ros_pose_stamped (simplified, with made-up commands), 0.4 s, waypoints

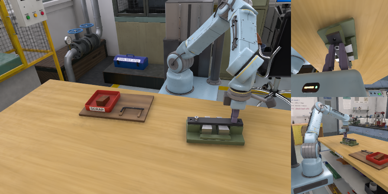R 518 282 80, 0 0 -100, 99 11 0, 11. Camera 1150 225 549, -78 -32 -53, -34 94 -7
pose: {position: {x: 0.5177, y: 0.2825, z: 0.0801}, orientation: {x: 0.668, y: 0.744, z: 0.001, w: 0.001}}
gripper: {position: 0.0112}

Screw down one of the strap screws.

pose: {position: {x: 0.5169, y: 0.2776, z: 0.0800}, orientation: {x: 0.932, y: 0.362, z: 0.007, w: -0.002}}
gripper: {position: 0.0000}
